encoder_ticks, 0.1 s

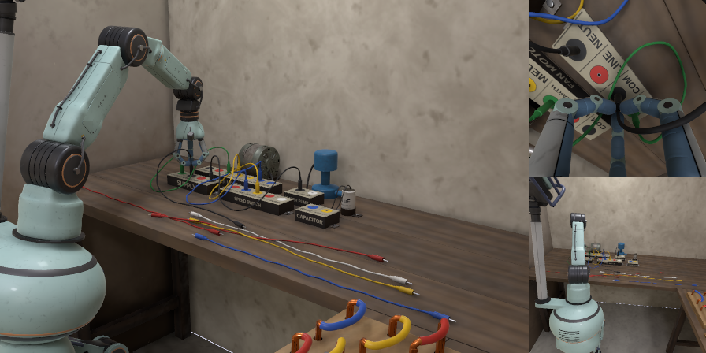R joints -16 28 82 -4 59 -92, 524 151 69, 0 0 -100, -34 94 0, 7, tips 0 -12 132, 10 6 133, -10 6 133. Torso joints 134. Base. Camera -760 -1315 560, 72 64 -26, 66 -75 -1
1863,2363,2984,2001,2717,1004,7,0,-12,132,10,6,133,-10,6,133,134,0,0,2048

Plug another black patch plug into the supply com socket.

1863,2363,2984,2001,2718,1005,0,0,-10,131,7,4,131,-6,4,131,134,0,0,2048
